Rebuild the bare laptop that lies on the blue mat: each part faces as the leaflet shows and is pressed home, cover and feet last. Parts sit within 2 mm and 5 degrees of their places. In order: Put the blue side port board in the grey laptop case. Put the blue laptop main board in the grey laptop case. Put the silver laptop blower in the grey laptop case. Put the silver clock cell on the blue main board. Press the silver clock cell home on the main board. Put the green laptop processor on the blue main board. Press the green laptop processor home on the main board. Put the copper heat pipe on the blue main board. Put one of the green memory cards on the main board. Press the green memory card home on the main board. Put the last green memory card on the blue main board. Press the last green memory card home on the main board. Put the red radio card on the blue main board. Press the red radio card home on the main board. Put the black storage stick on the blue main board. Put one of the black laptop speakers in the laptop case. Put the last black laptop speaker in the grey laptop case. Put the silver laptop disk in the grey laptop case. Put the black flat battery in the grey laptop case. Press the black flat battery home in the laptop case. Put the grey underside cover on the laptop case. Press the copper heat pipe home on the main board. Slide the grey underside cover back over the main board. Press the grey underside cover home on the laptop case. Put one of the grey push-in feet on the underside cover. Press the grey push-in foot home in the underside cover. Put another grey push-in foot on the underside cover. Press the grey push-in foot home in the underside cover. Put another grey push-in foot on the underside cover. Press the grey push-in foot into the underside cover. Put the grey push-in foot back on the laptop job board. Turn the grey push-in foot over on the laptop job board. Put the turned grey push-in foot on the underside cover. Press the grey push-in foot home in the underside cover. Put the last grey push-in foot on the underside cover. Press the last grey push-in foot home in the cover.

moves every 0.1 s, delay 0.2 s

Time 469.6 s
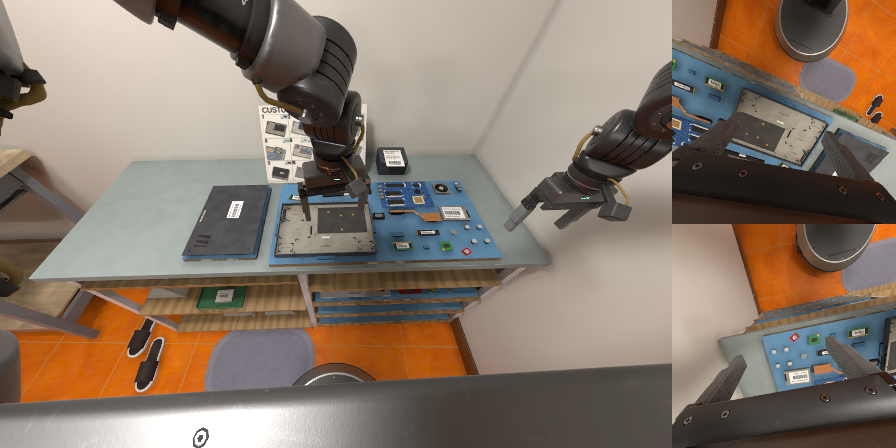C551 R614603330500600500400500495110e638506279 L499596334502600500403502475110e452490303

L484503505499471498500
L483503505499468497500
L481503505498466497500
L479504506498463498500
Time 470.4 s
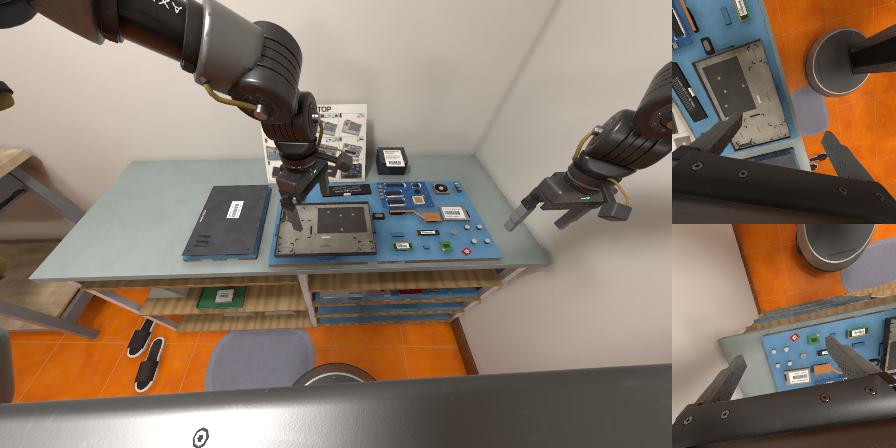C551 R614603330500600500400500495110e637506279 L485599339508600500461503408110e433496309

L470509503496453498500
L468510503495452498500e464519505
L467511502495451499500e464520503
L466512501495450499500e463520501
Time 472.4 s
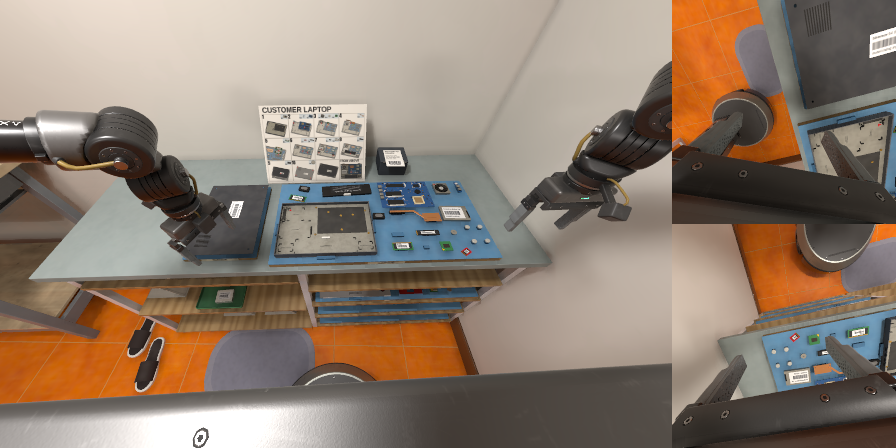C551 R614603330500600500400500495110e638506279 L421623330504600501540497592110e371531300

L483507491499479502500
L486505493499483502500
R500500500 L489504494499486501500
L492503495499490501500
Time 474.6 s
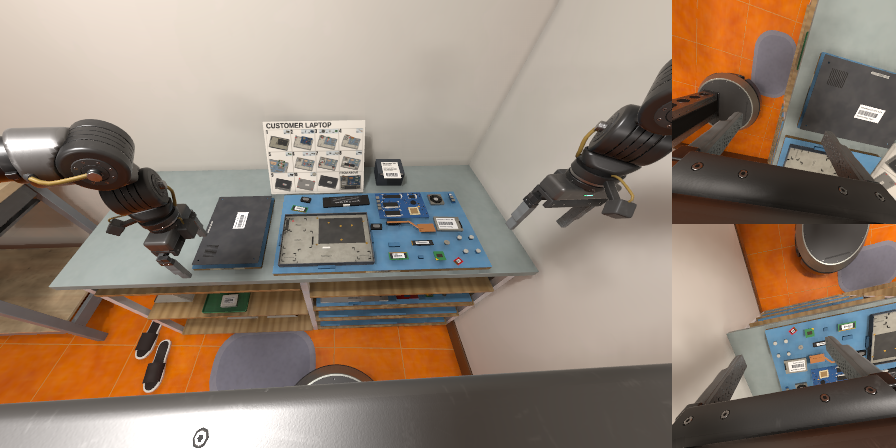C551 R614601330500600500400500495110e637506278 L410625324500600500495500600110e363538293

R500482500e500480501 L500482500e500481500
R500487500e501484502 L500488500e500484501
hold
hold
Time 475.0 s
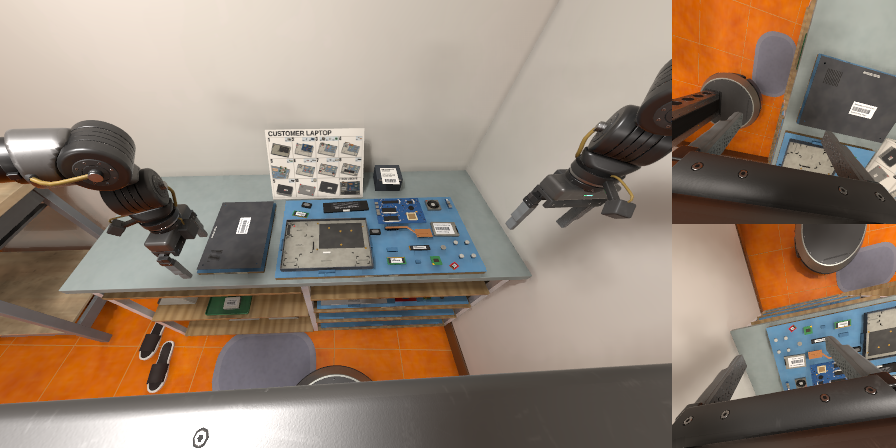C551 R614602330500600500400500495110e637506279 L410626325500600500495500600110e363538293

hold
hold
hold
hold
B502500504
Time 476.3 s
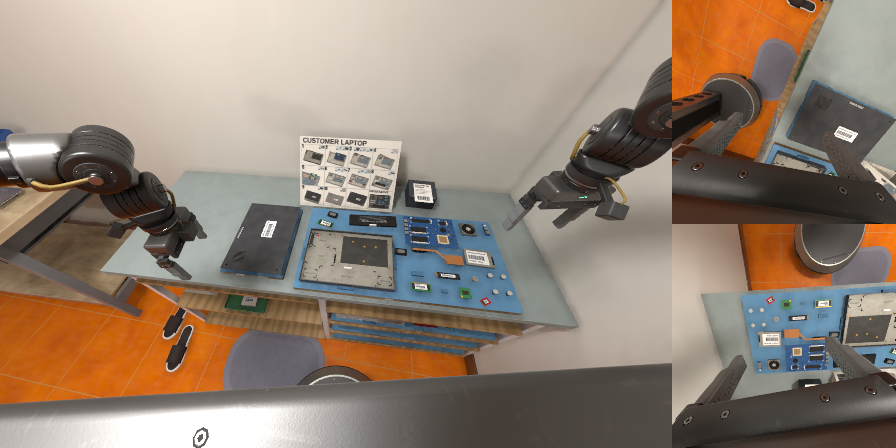C551 R611604330499600500400499495110e632505280 L407626324499600500495500600110e357538292

B534502555
B527501541
R505501497 B517501525
B508501512
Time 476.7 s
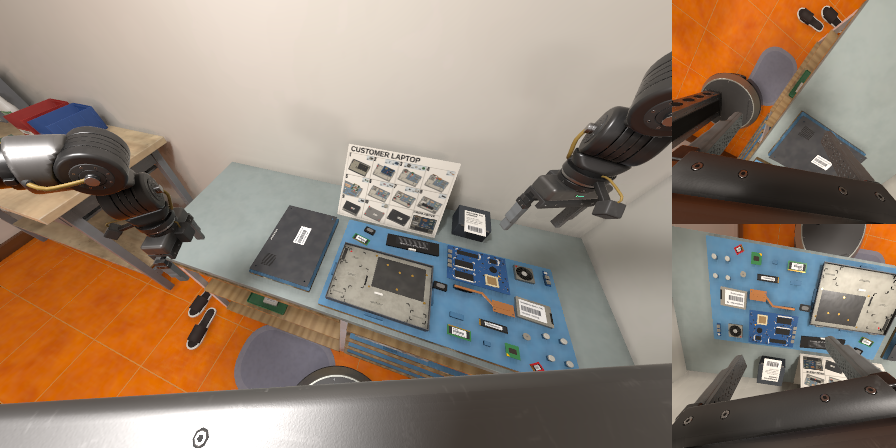C551 R611603330501600500400501495110e634505279 L407628324500600500495500600110e359538290

R509502496 L508496499
L506497498
hold
hold
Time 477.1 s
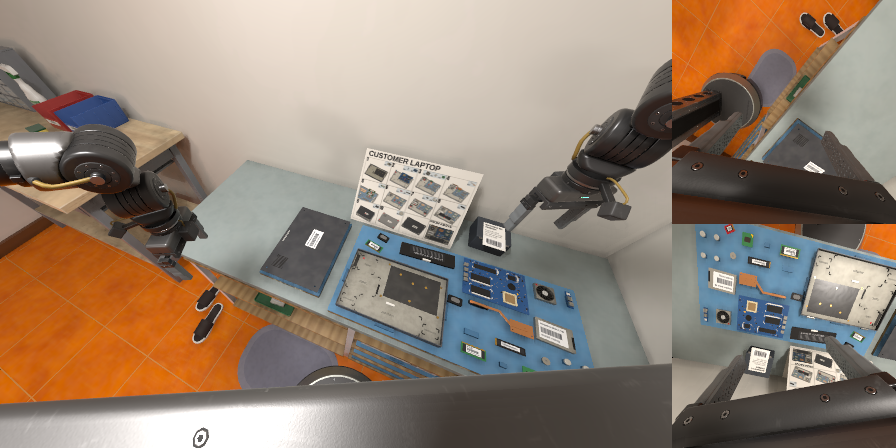C551 R614603330500600500400500495110e638506279 L410627324500600500495500600110e363538293

hold
hold
hold
hold
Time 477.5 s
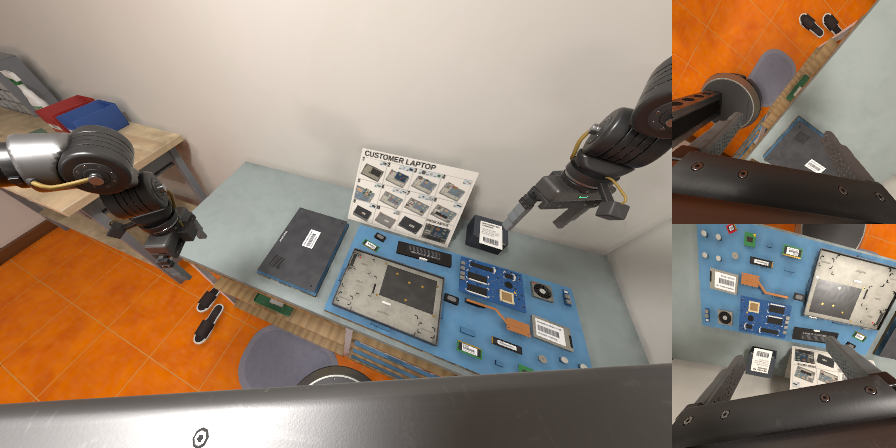C551 R611604330500600500400500495110e632505279 L407627324499600500495500600110e357538292

hold
hold
L503500501 B500500500
R504501501 L502500501
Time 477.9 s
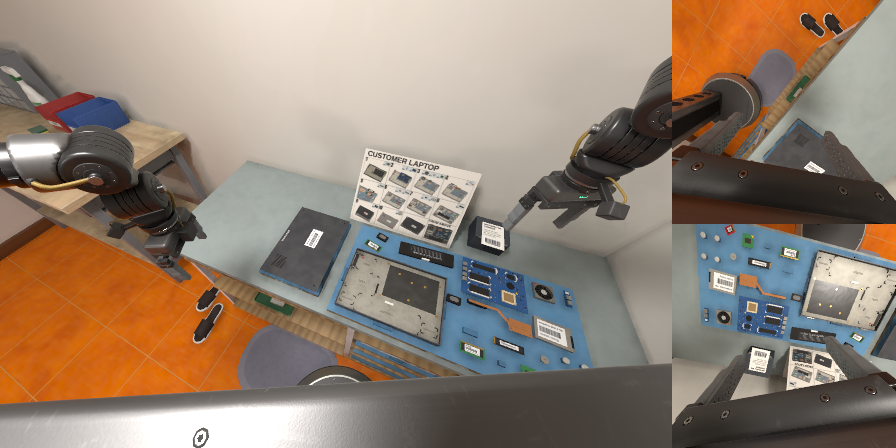C551 R613602330501600500400501495110e637505280 L409628324500600500495500600110e362538293

R504499500
R506497499501500499500
R509496498502500499500e506501489
R514495497503501499500e508501485
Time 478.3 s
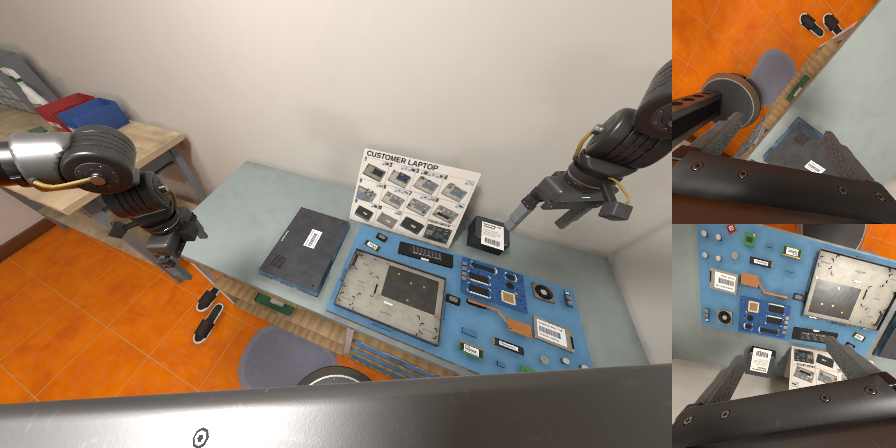C551 R613603330500600500400500495110e635506279 L409627324499600500495500600110e360538292

R520496496503501499500e511503481
R527497495503501499500e513505478
R533498493503501499500e513506477
R536499491503501499500e513507475
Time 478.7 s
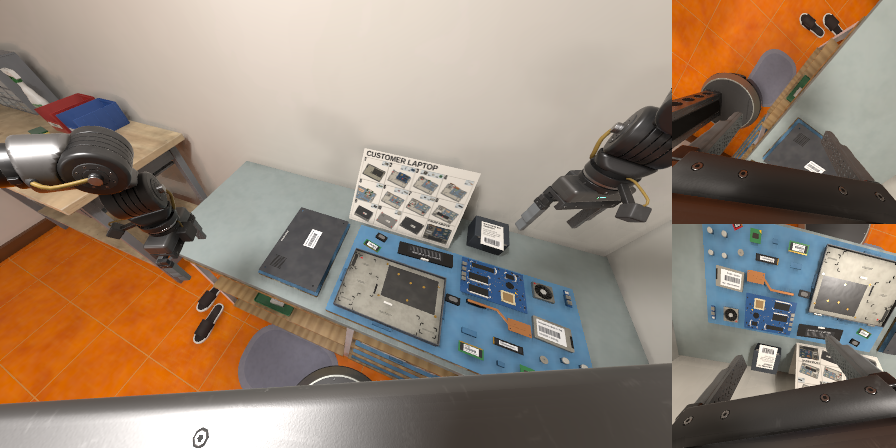C551 R620602329501600503400501496110e638505274 L408627324500600500495500600110e360539292

R538501489503500499500e514509474
R539504487503500500500e514511472
R538506485503500500500e514514472
R536509482503499500500e515518471
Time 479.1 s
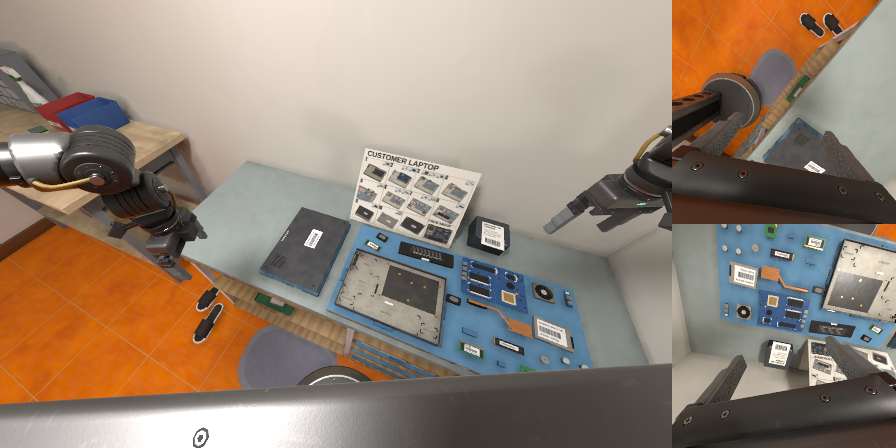C551 R634601325502600507400502497110e643507264 L409627324500600500495500600110e361538293

R532513480503498500500
R529517479502497501500
R527523478501497501500e514528477
R524527479501495501500e514533479
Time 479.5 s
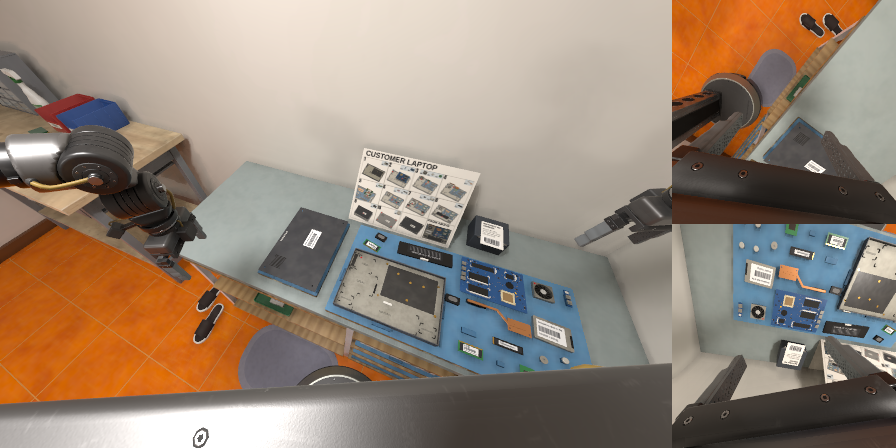C551 R649605318500599512400501496110e647513252 L408627324500600500495500600110e359538292

R520532481501493502500e513536483
R516536483500492502500e511535487
R512539485500491503500e509535492
R506539488500489503500e508537495
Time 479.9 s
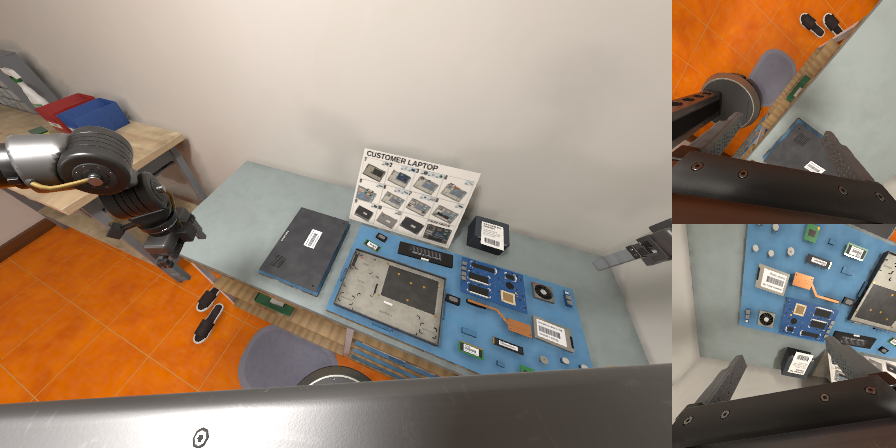C551 R660615310497599514401498489110e653525243 L408627324500600500495500600110e360539292

R501539492500487502500e506535501
R496538496500486501500e505535505
R494538498499485501500e504534510
R492533503500483500500e502531515
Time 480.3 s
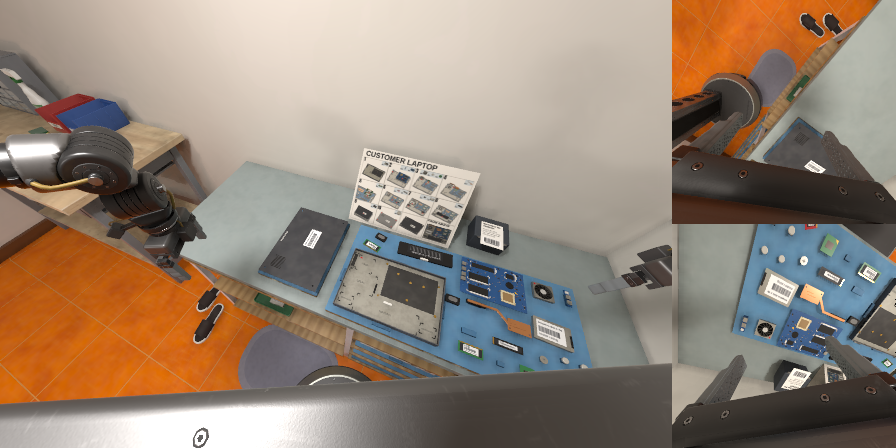C551 R663631305490599513404494474110e655538240 L408627324500600500495500600110e359539292

R491532505499482500500e502528519
R492527508499482499500e499523521
R493525509499482498500
R495521511500482498500
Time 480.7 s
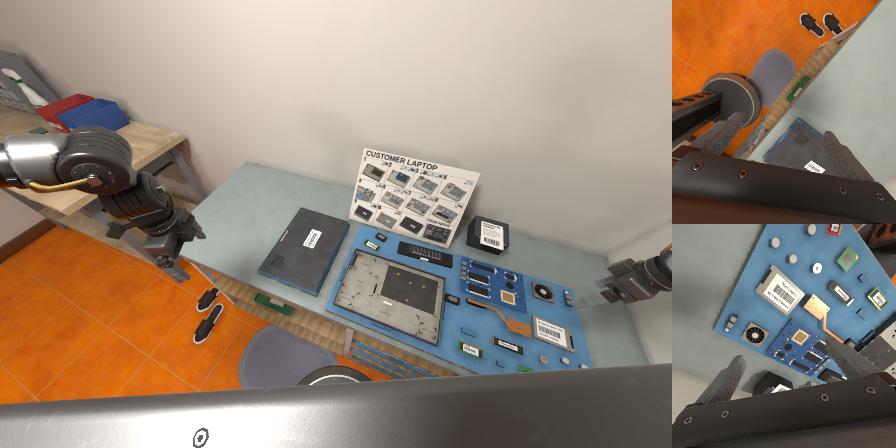C551 R661645305486599510412493452110e656549244 L407627324500600500495500600110e359539292

R497517512500482497500e497515521
R498512512500483496500
R500508513499483496500e496510521
R501506512499484496500e496506521
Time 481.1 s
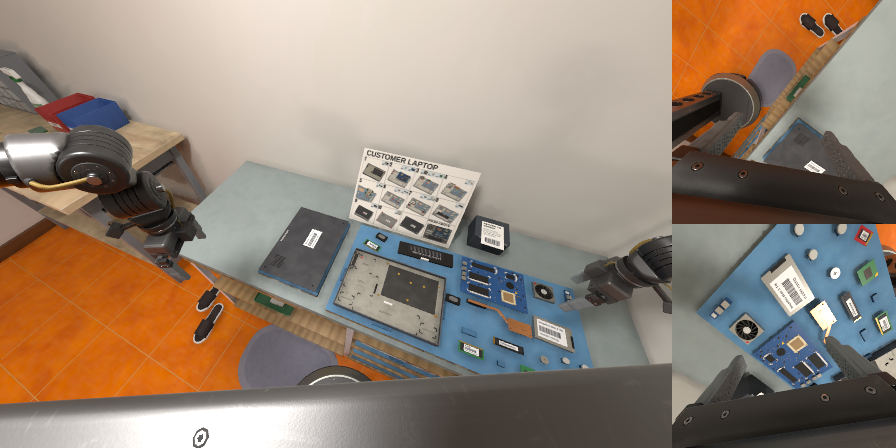C551 R660654309487599505427494432110e656556252 L408627324500600500495500600110e359538292

R503501514500485495500e496496523 Le505498504
R504500511499487495500e495494520
R506497511499488494500e495494518
R506496510499489495500e495495517
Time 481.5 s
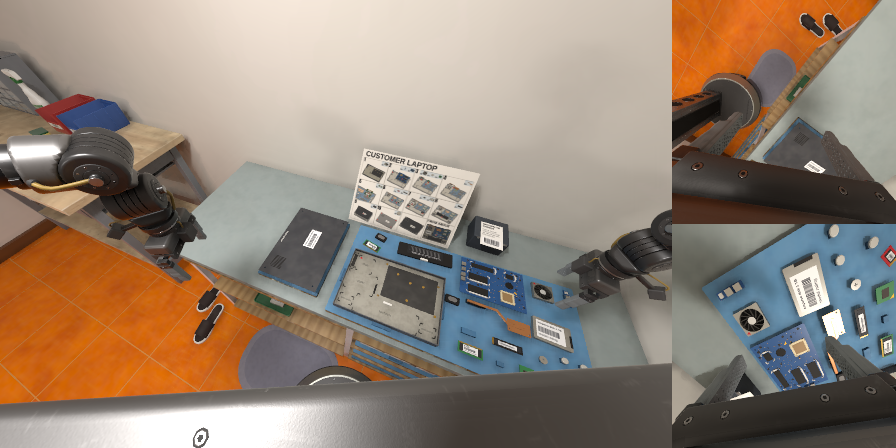C551 R660657314491600502444497418110e654558260 L408628324500600500495500600110e359539292

R505498507499491496500e496499513
R505497506500493497500e498499510
R503497504500495497500e499498508
R502498503500497498500
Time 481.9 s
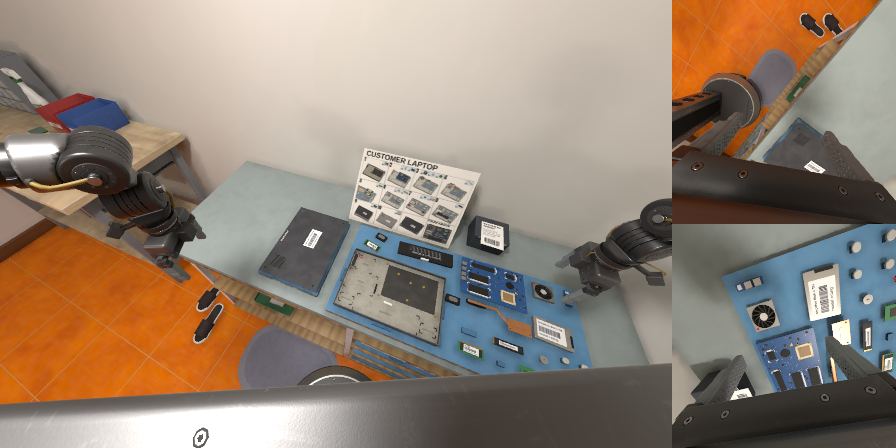C551 R663656318497600500457499410110e653556266 L408627324500600500495500600110e359538292

R500499502500498499500
hold
hold
hold
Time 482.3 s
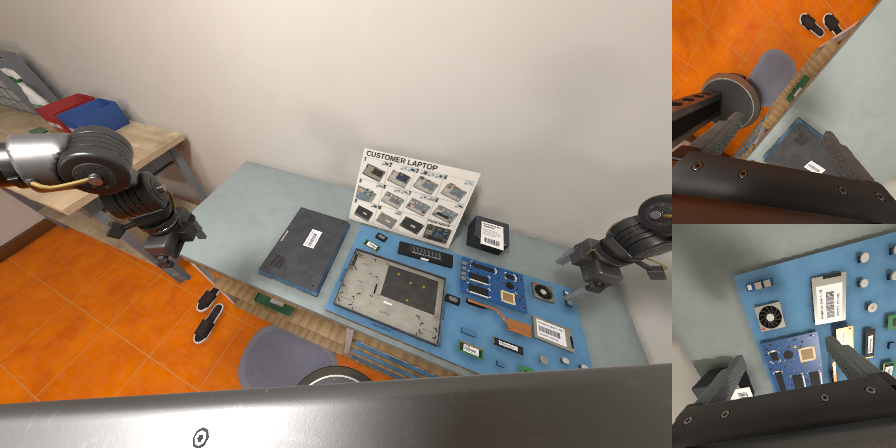C551 R664655320500600500462500408110e653555267 L408627324500600500495500600110e359538292

hold
hold
R497499499
hold
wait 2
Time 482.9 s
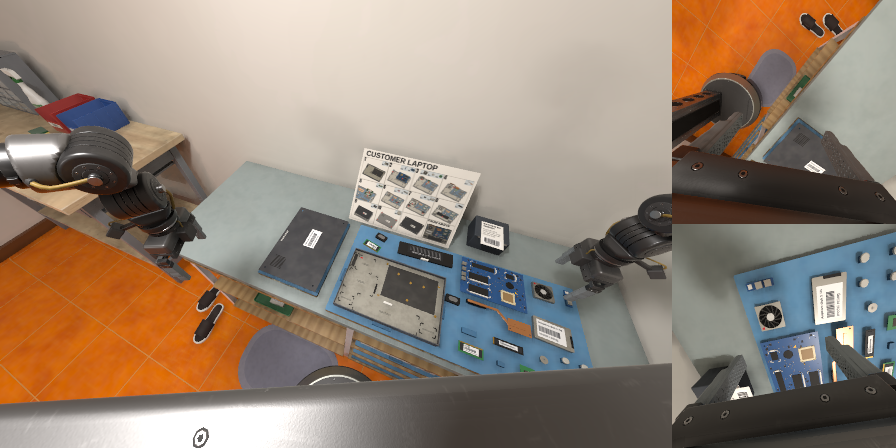C551 R664655320500600500462500407110e653555267 L408627324500600500495500600110e359538292

R501506499
R504512499500500500494
R510522497
R515531497500500500477
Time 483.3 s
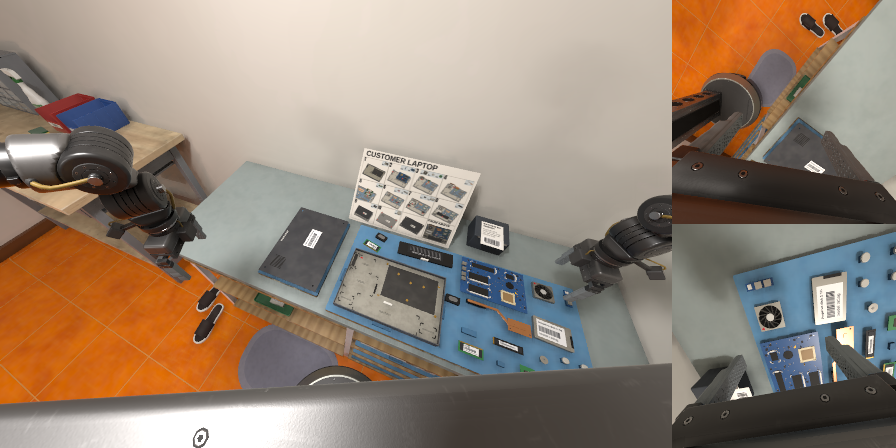C551 R665656320500600500462500407110e653555267 L408627324500600500495500600110e359538292

R520536496
R522533496500500500477
R523524496
R523515496501500499477
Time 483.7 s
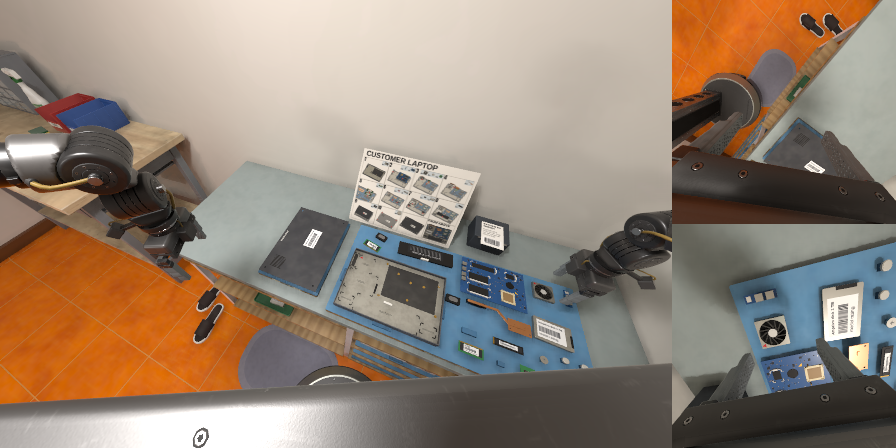C551 R672668319499600500462500407079e651560272 L408627324500600500495500600110e359538292

R523506496501500499500
R523503495500500499490
R521502495
R517504496
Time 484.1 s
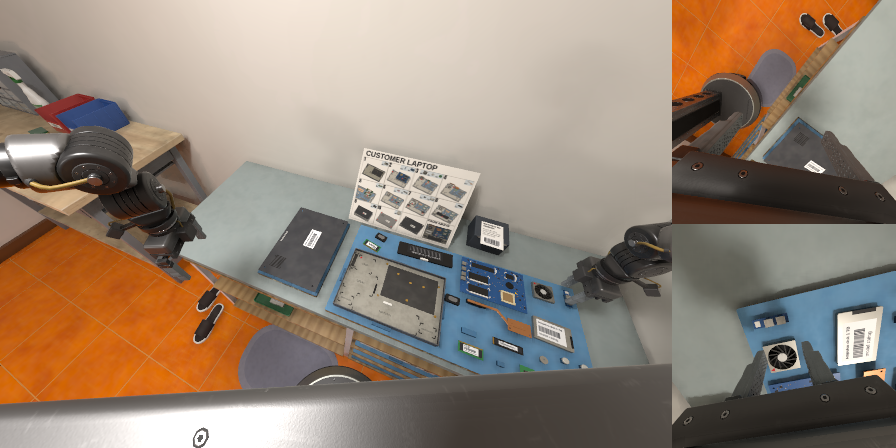C551 R681674317500600500462500407043e648565276 L408627324500600500495500600110e359538292

R512506497
R506507498
R502506498
R499505498
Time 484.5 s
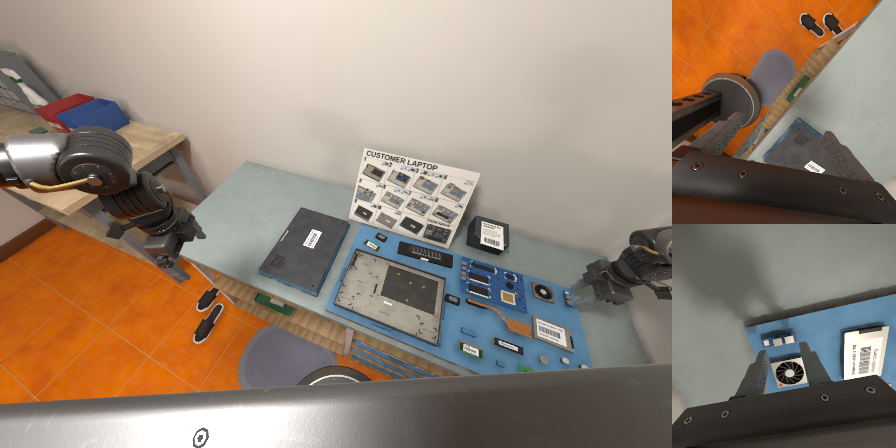C551 R689676316500600500462500407043e646570280 L408627324500600500495500600110e359538292

R498503499
R497502499
hold
hold
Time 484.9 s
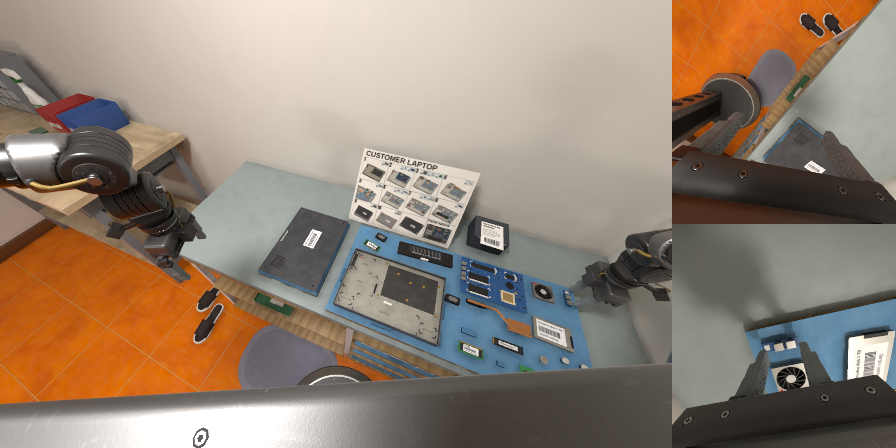C551 R689678316500600500462500407043e644572282 L408627324500600500495500600110e359538292

hold
hold
hold
R497499498
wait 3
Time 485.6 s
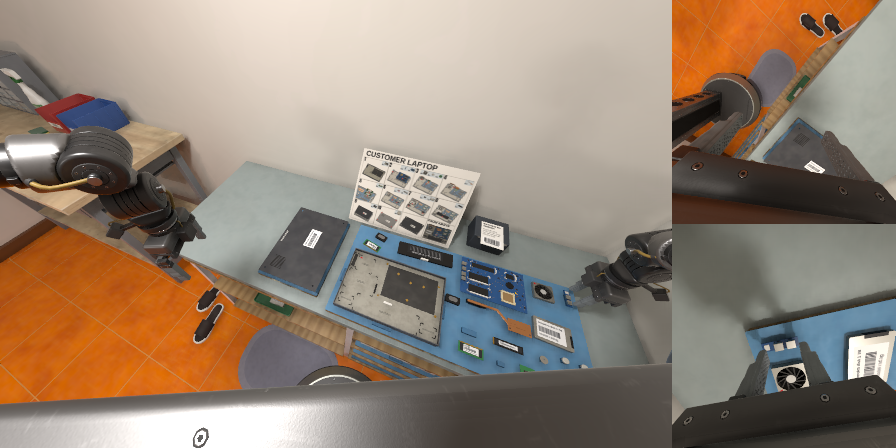C551 R689678316500600500462500407043e645572282 L408627324500600500495500600110e359538292

R498505497500501500500
R499511496500501500496
R499514497
R498512499
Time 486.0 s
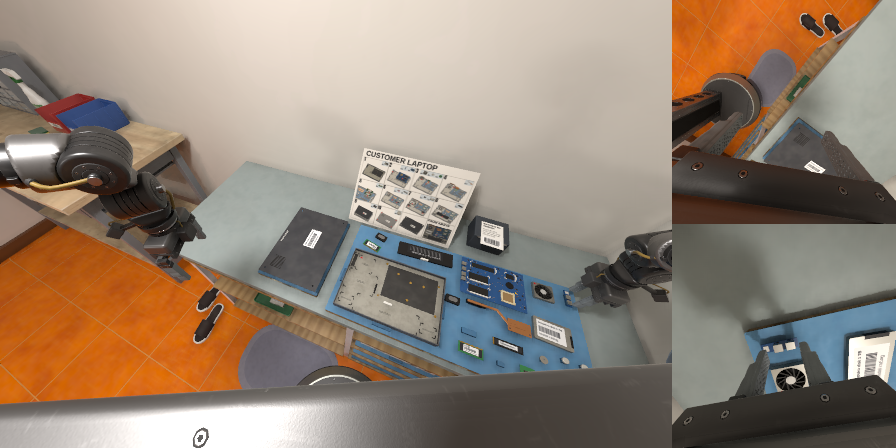C551 R689680315500600500462500408043e644573282 L408627324500600500495500600110e359538292

R497507498
hold
R497499498
R497499498500500500496
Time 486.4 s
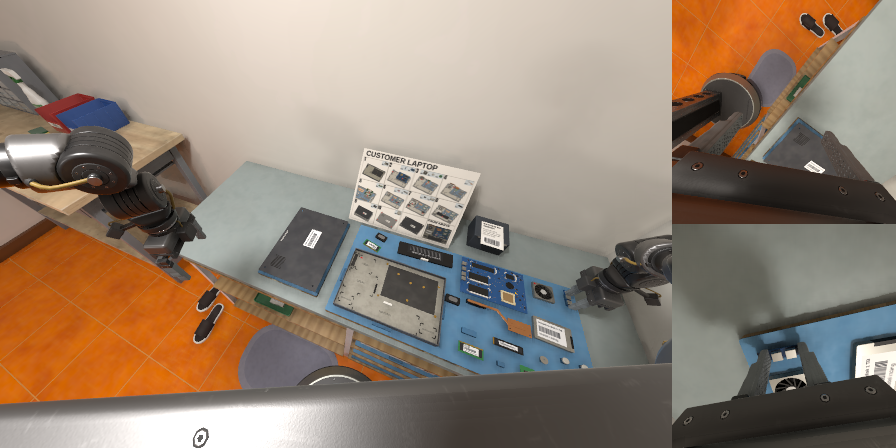C551 R690684315500600500462500408039e642578283 L408627324500600500495500600110e359538292

hold
hold
hold
R497499499500501500496
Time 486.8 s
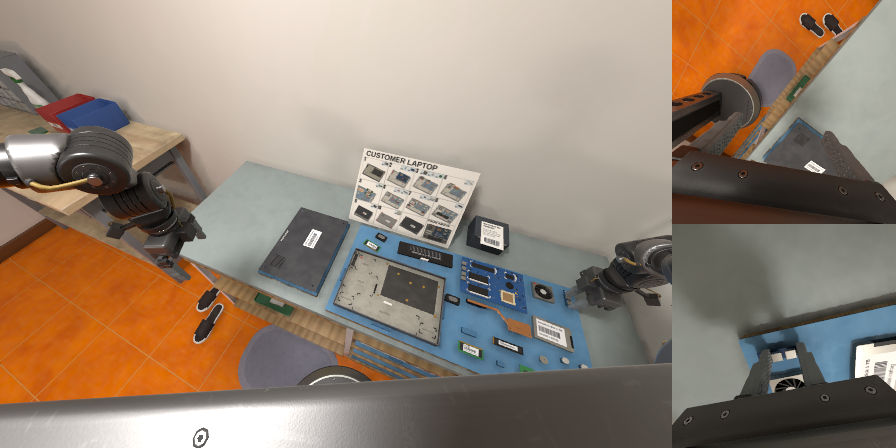C551 R690684315500600500462500408035e642578283 L408627324500600500495500600110e359538292

hold
R497499498500500500490
R497499498
hold
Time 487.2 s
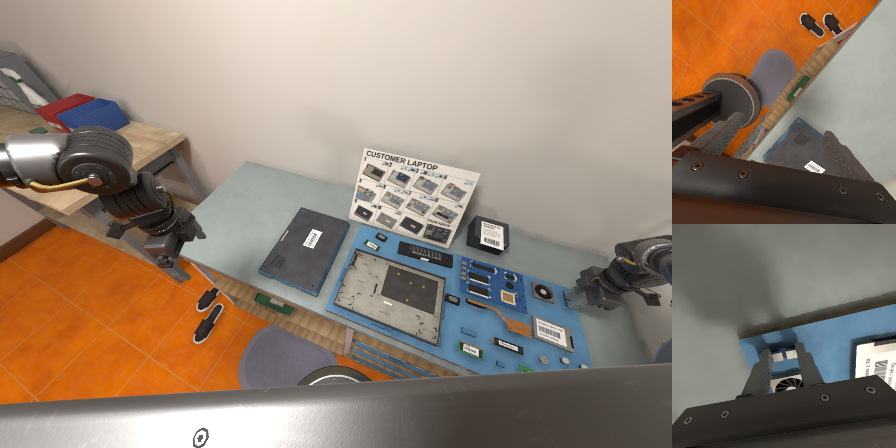C551 R690684315500600500461500408032e642579284 L408627324500600500495500600110e359538292

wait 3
R497493499
R497487499
R495478499
R491475500
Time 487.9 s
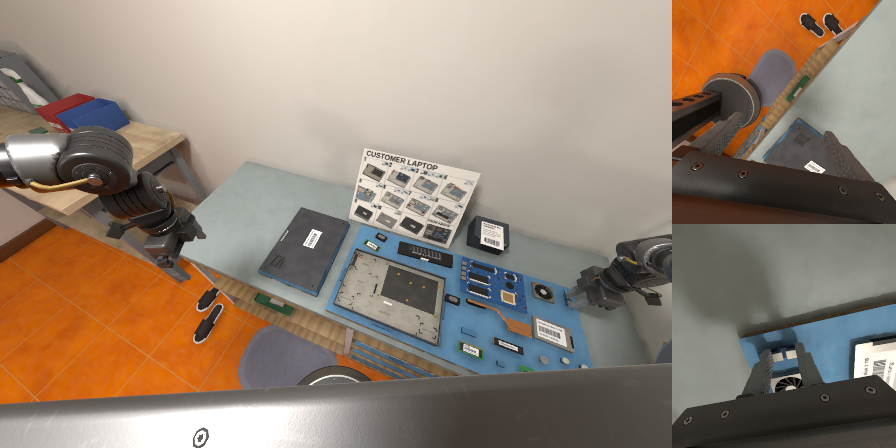C551 R690683315500600500462500408032e642578283 L408627324500600500495500600110e359538292

R486477501
R479485502500500500500
R472493504
R466497506
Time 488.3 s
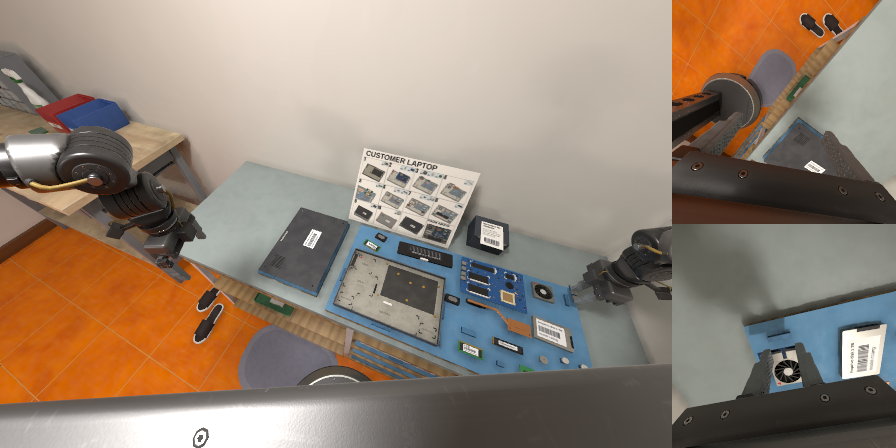C551 R686674316500600500462500408032e646569279 L407627324500600500495500600110e359538292

R460500508
R454500509e500494500
R447500511
R442499512
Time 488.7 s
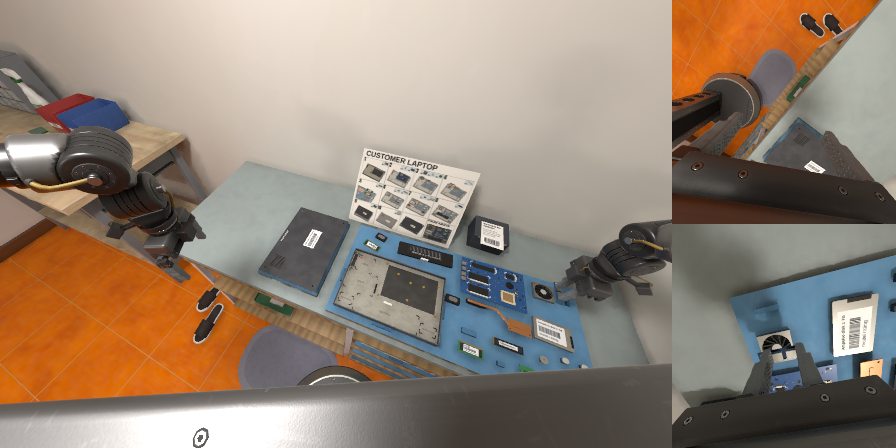C551 R673673318500600500461500408032e649564275 L408627324500600500495500600110e359538292

R437500513
R433500513
R431500514
R432500514e487504526
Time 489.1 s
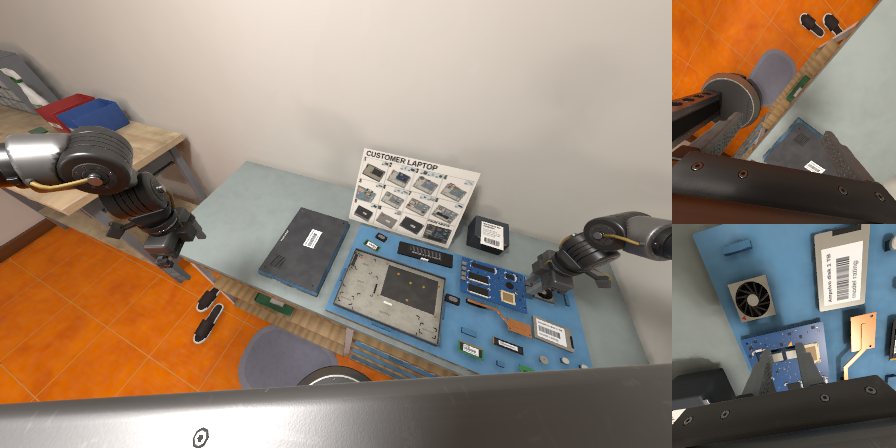C551 R650673323500600500461500408032e649562276 L408627324500600500495500600110e359538292

R433500514
R433500515
R433500514
R433500513
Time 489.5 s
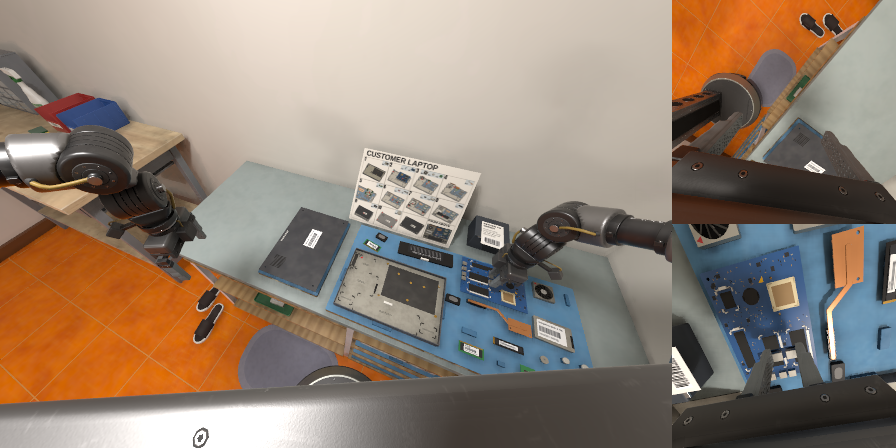C551 R623673329500600500461500408032e644564286 L408627324500600500495500600110e360538292

R433500514500499500500e470506537
R433500514
R432500515
R433500514
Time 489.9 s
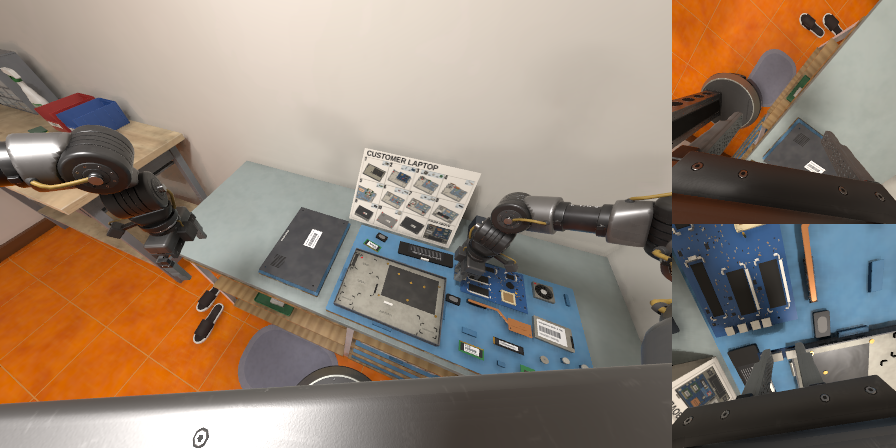C551 R597673335500600500462500408032e634567300 L408627324500600500495500600110e360538292

R433500514
R433500514e453508531
R434500514e449507529
R434500514e447505526
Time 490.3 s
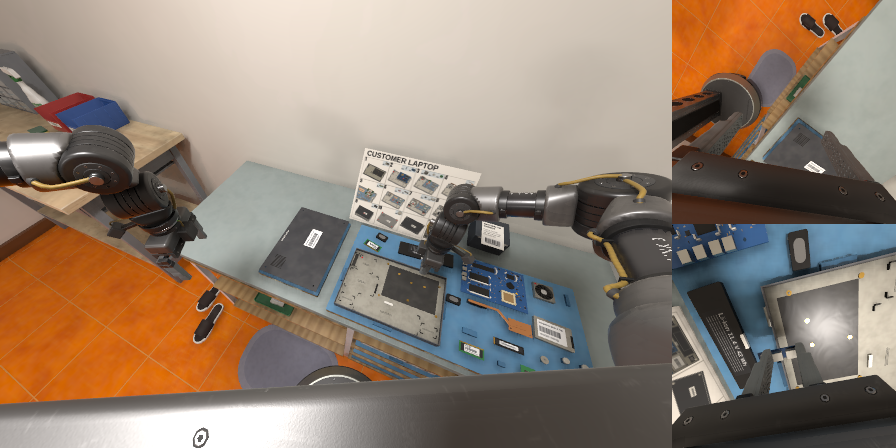C551 R571673341500600500462500407032e617571315 L409627324500600500495500600110e361538292

R436500513
R439500513
R446500511
R451500510
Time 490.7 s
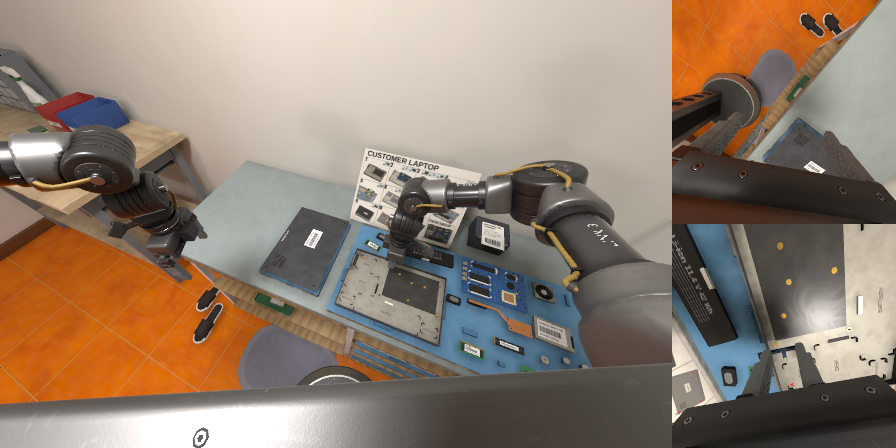C551 R545673346500600500462500407032e596574326 L409627324500600500495500600110e362538293

R458500509
R464501508
R472503506
R477505505
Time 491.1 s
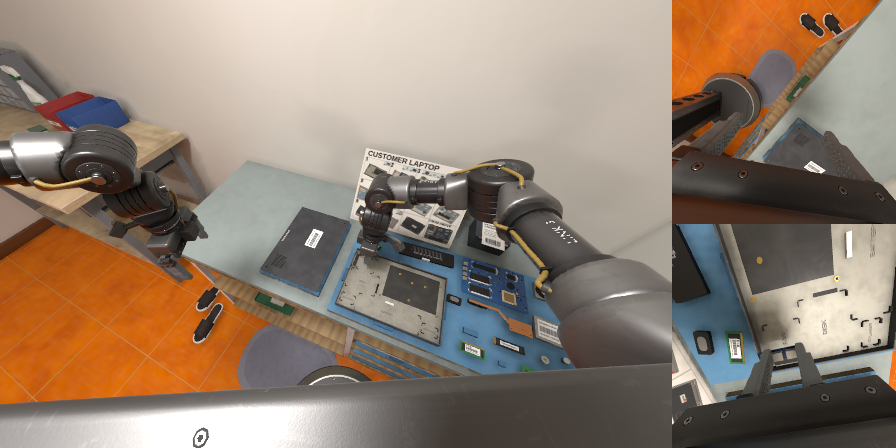C551 R527673350500600500462500407032e578576331 L410627324500600500495500600110e363538293

R484506503
R490507502
R496508501
R499508501
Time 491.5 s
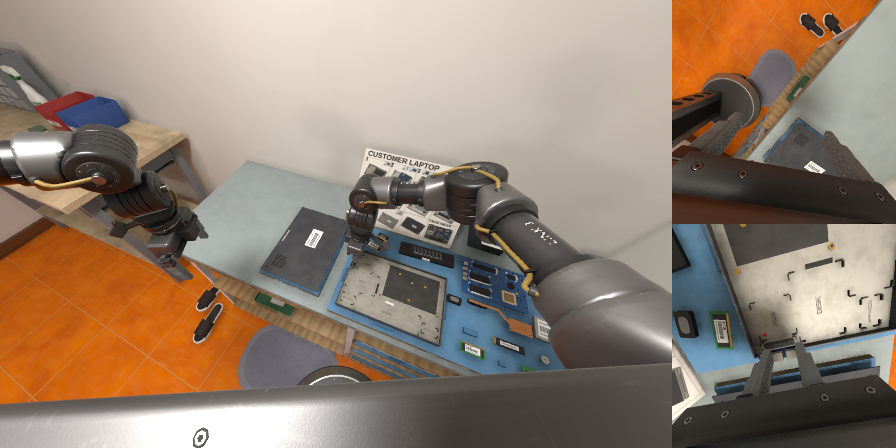C551 R519675352500600500462500407032e568578331 L410627324500600500495500600110e363538293

R500507501
R500504500e499499500
R499503500
hold
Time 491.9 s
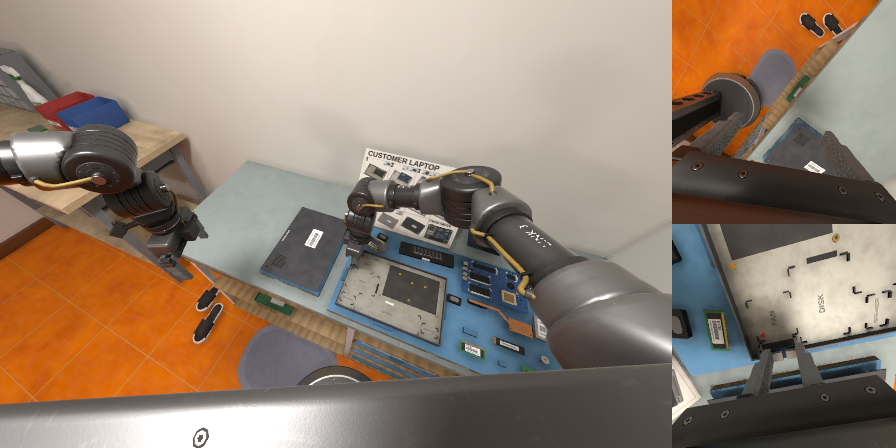C551 R518678352500600500462500407032e566580330 L410627324500600500495500600110e363538293

hold
R500500500
hold
hold
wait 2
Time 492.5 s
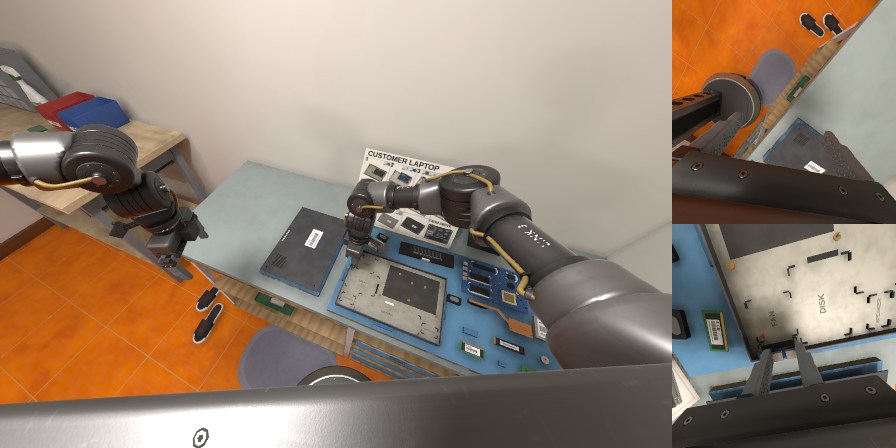C551 R518679352500600500462500407032e566580330 L410627324500600500495500600110e363538293

hold
R501501501
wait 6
R500505500
R501510500
R501512500
